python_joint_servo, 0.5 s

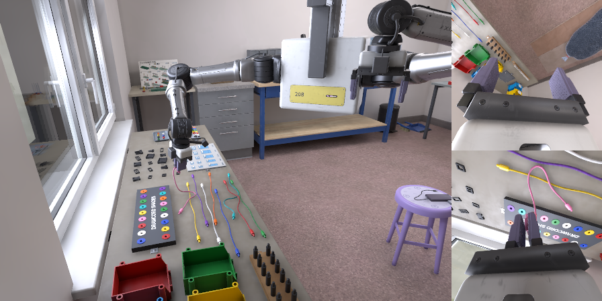R joints 83 71 -111 109 72 -77 69, 411 -445 150, -9 -22 -97, 41 88 -24, 10. L joints 106 51 -81 117 109 -104 69, 430 221 482, 0 0 -100, 0 100 0, 94. Torso joints 355. Base. Camera 1225 250 634, -80 -47 -37, -49 87 -4
right.servo_j([1.449, 1.232, -1.941, 1.904, 1.254, -1.351, 1.198])
right.gripper.move(0.010)
left.servo_j([1.846, 0.882, -1.422, 2.039, 1.898, -1.808, 1.210])
left.gripper.move(0.094)
torso.move(0.355)
base.move(0.000, 0.000, 0.000)

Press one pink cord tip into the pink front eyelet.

right.servo_j([1.357, 1.199, -1.918, 1.789, 0.936, -1.017, 1.350])
right.gripper.move(0.000)
